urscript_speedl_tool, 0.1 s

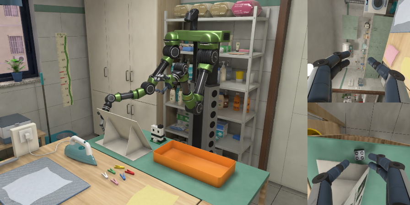R -385 776 1862, 0 100 0, 48 0 88, 45, tips 0 -31 145, 12 31 147, -12 31 146. L 21 325 1423, -68 0 -73, 0 100 0, 41, tips 0 30 145, 12 -28 146, -12 -29 146. Base. Camera 840, 0 29 96, 100 0 0

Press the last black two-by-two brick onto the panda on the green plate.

speedl(in_tool([-0.001, 0.000, 0.110, 0.00, 0.00, 0.00]), a=5) # right
rq_move(165) # right
set_thumb([0.000, 0.000, 0.000]) # right
set_index([0.000, 0.000, 0.000]) # right
set_middle([0.000, 0.000, 0.000]) # right
speedl(in_tool([0.000, 0.000, 0.000, 0.00, 0.00, 0.00]), a=5) # left
rq_move(172) # left
set_thumb([0.000, 0.000, 0.000]) # left
set_index([0.000, 0.000, 0.000]) # left
set_middle([0.000, 0.000, 0.000]) # left
set_base([0.000, 0.000, 0.00])
